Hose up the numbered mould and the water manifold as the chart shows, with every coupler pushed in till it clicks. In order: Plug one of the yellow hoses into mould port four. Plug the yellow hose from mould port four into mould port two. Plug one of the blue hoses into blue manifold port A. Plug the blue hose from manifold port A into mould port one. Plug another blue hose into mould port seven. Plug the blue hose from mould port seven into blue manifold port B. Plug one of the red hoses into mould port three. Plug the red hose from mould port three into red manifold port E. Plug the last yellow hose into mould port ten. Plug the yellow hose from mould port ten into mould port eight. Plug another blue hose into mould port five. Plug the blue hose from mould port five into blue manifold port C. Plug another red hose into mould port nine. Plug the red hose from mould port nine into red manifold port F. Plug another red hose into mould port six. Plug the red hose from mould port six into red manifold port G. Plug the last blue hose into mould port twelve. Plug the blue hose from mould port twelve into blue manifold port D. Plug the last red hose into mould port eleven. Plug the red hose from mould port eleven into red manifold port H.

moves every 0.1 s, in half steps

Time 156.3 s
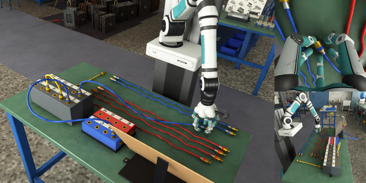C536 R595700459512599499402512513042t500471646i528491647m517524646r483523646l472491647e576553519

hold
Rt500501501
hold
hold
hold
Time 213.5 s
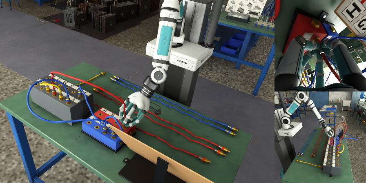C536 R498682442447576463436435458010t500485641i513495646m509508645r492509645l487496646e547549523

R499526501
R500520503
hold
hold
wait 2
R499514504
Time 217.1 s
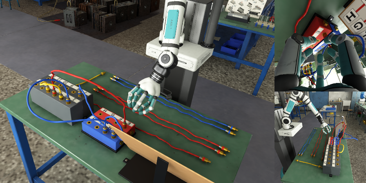C536 R512669456451583473433445450042t500471647i527491647m516523647r483523647l473491647e555538538

R575494611526500489500
R552496617530500485500
R524498619533500482500
R493498616533500476500
R469498611530500471500
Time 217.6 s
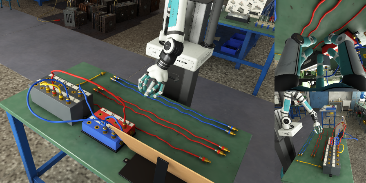C536 R523668486464593496427470438042t500471647i527491647m516523647r483524647l473491647e558531555

R458498608527502468500
R455496608522502468500
R456496610515502469500
R456498610510502470500
R455498611505502473500
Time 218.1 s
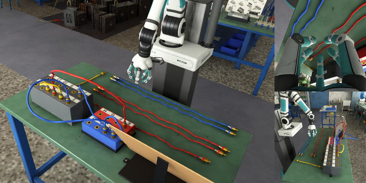C536 R513667515493599512423502436042t500471647i527491647m516523647r483524647l473491647e554528567

R455498611500502477500
R456498613496500482500
R456498613492500486500
R456498613489500491500
R457498614487498496500
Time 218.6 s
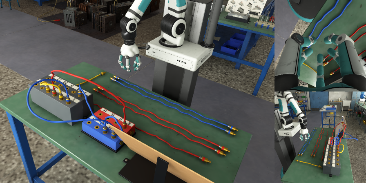C536 R501666544510599505424511436042t500471647i527491647m516523647r483524647l473491647e555528576

R457498614489496500500
R457498614490496504500
R459498613494496508500
R460498614498496510500
R459500613501496510500
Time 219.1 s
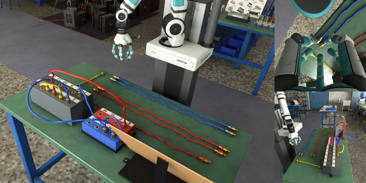C536 R490666573506600495427501432042t500471647i527491647m516523647r483524647l473491647e556527580

R460500611504494507500
R460498611508494506500
R460500608511494503500
R466500594511496500500
R474500573510498496500
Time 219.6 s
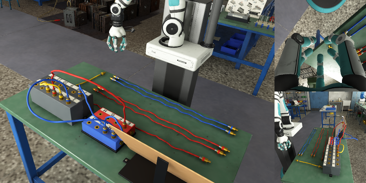C536 R480665600502600500430502428042t500471647i527491647m516523647r483524647l473491647e547529584

R487500544
R496502518
hold
hold
hold
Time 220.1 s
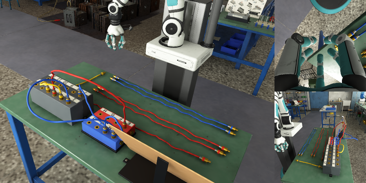C536 R478665606504600503430505428042t500471647i527491647m516523647r483524647l473491647e544529585

hold
R503496503
R501484501e496486499
R501468501e493468498
R501456501e496458499
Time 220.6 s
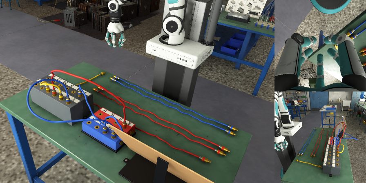C536 R478660606504600503430505428042t500471647i527491647m516523647r483524647l473491647e545526585

R503450503e500458497
R503452503e500458497
R501458501e496460499
R501462501500498500500e493462498
R501462501e492462500
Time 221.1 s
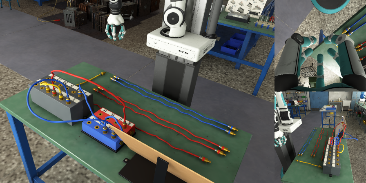C536 R478648606504600503431505428042t500471647i527491647m516523647r483524647l473491647e546514585

R503464503500500500500e492460500
R503472503e484462501
R501486501e483476503
R500496503e487492501
hold
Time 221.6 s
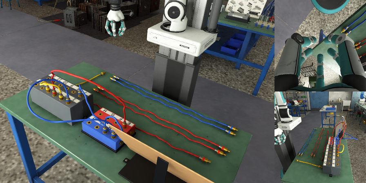C536 R478643606504600503431505428042t500471647i527491647m516523647r483524647l473491647e544507585

hold
hold
hold
B505500500
B515500500
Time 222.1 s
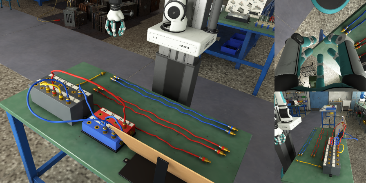C536 R477642605504600503431505428042t500471647i527491647m516523647r483524647l473491647e544507585

B527499500
B537499500
B544499500
B547499500
B546498500
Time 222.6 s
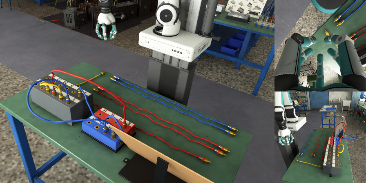C536 R464643587504600503431505428042t500471647i527491647m516523647r483524647l473491647e532507568

B542499500
B534499500
B524499500
B512500500
hold
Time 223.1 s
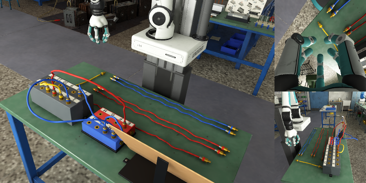C536 R456643576504600503431505428042t500471647i527491647m516523647r483524647l473491647e523507556

hold
hold
hold
hold
hold
hold
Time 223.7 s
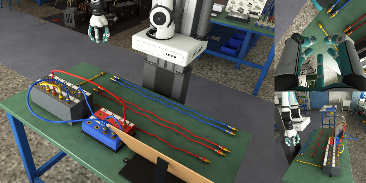C536 R456643576504600503431505428042t500471647i527491647m516523647r483524647l473491647e523507556

R501526501
R503554500501500499500
R503582500503500497500
R501598501504500496500
R503612500506500497500
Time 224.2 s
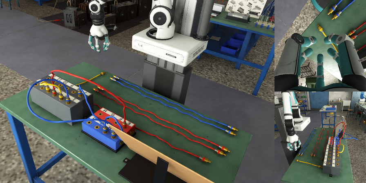C536 R456659576506600505431508428042t500471647i527491647m516523647r483524647l473491647e508512559

R503616500504500499500
R504610499504500499500
R503600500
R503578500501500499500
R503556500
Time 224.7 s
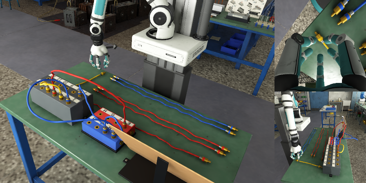C536 R456687576509599508431512429042t500471647i527491647m516523647r483524647l473491647e483527565

R503530500
hold
hold
hold
hold
hold
